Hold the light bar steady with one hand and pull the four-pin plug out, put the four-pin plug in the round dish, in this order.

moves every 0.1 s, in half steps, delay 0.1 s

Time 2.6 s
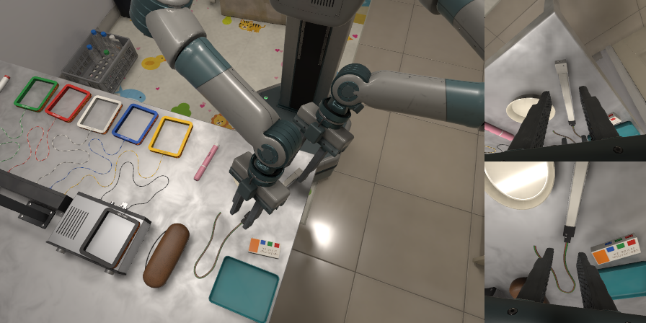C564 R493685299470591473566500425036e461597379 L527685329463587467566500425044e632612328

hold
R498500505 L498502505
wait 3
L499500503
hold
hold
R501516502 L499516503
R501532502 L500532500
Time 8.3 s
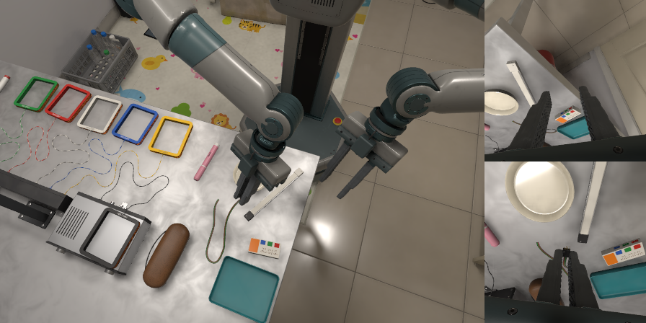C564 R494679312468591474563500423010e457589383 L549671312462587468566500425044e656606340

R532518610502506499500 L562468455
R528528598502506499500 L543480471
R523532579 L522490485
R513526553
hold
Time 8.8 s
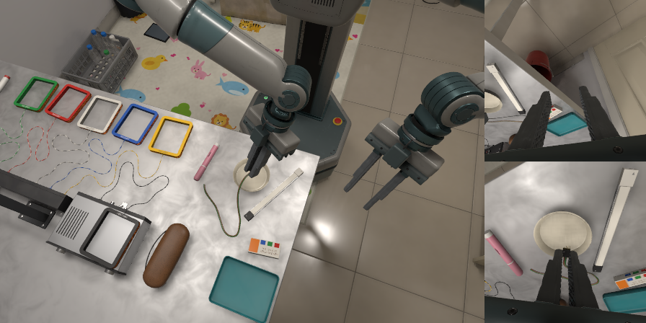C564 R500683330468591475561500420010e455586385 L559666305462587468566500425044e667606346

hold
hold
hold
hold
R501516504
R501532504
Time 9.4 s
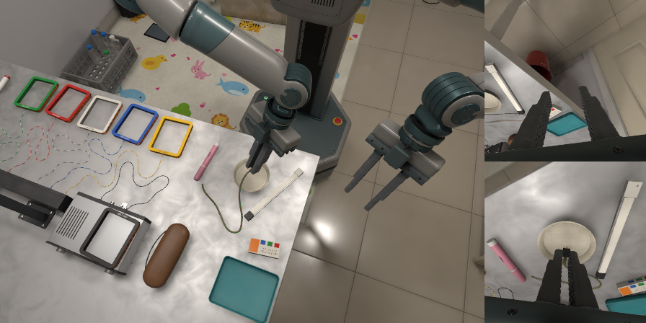C564 R501684332468591476560500420010e455586385 L559666305462587467566500425044e667606347

R501544504
R501544502
R499538503
R499530503
R499520503
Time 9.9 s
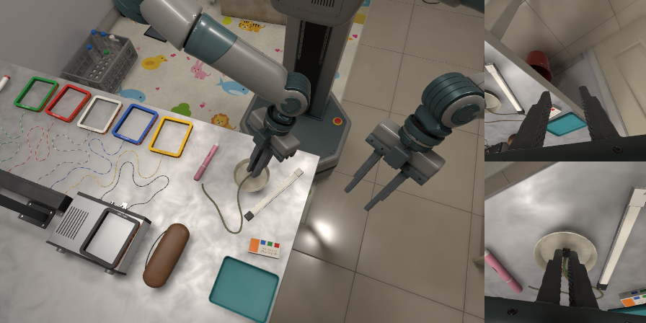C564 R501691332468591476560500420010e455590383 L559666305462587467566500425044e667606347

hold
hold
R499502503
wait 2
R499500503500500500520
hold
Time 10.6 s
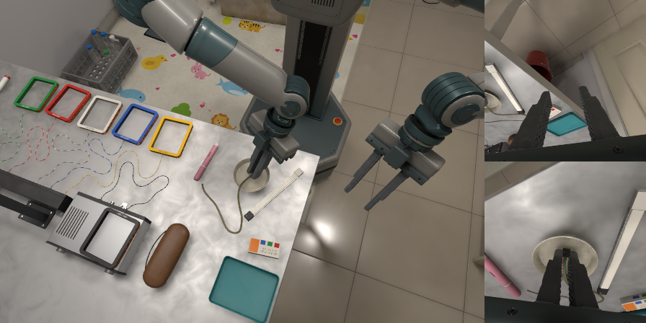C564 R501693332468591476560500420010e455592382 L559666305462587467566500425044e667606347

hold
hold
R499492503
R499476503e502478506
R497452503
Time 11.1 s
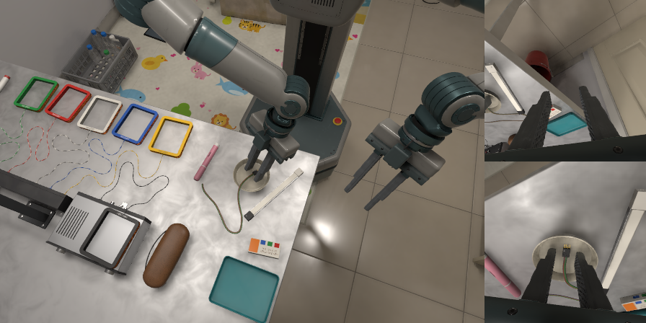C564 R501693332468591476560500420030e455592382 L559666305462587467566500425044e667606347

R498426505
R488406509
R473390514
R455390523
R440396529
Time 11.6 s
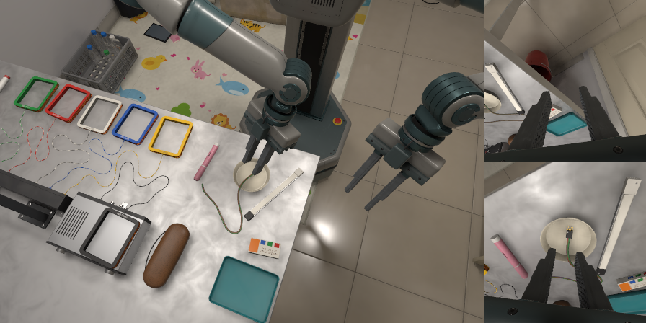C564 R499679333468591476560500420030e453583386 L559666305462587467566500425044e667606347

R437412530
R440428529e449450551
R453448524
hold
hold
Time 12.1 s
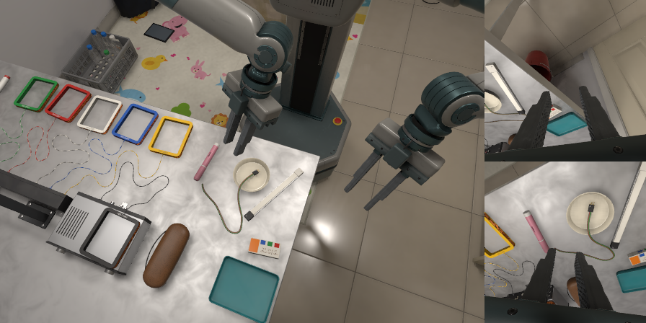C564 R489662338468591475561500420030e443572396 L559666305462587467566500425044e667606347

hold
R497500503
hold
hold
hold
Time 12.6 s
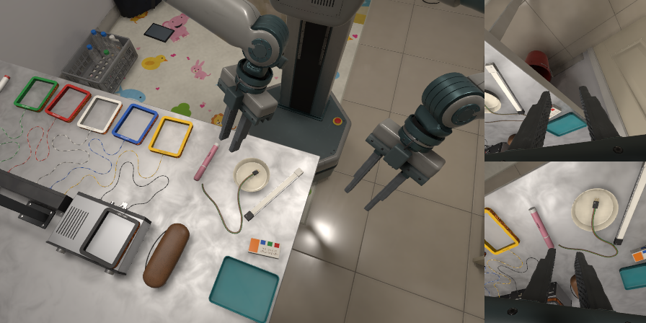C564 R487661338468591476560500420030e442570398 L559666305462587467566500425044e667606347

hold
hold
hold
hold
hold
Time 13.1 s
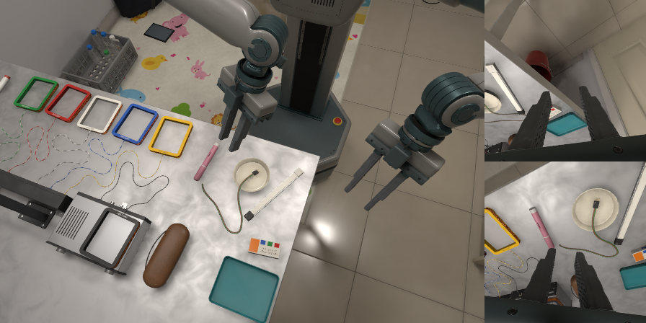C564 R487661338468591476560500420030e442570398 L559666305462587467566500425044e667606347

done
